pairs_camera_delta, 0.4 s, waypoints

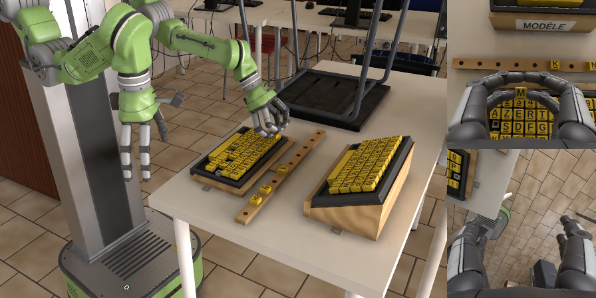R -156 11 860, 5 85 52, -11 52 -85, 126, tips 18 -74 147, 18 74 147, -18 74 147, -18 -74 147. L 160 -46 1185, 52 84 15, -54 45 -71, 0, tips 18 10 128, 18 -4 126, -18 -17 131, -18 16 131. Base. Camera 653, -4 -86 -51

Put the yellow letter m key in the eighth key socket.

R: position x=+0 y=+0 z=+0 rotation rx=+0.1 ry=-0.3 rz=-0.2 | L: position x=-90 y=+34 z=-50 rotation rx=+0.2 ry=-0.1 rz=+0.6 thumb thumb_x=+0 thumb_y=-2 thumb_z=-2 index index_x=+0 index_y=+3 index_z=-2 middle middle_x=+0 middle_y=+13 middle_z=-8 ring ring_x=+0 ring_y=-13 ring_z=-8 | base forward=+0 left=+0 turn_left=+0.0
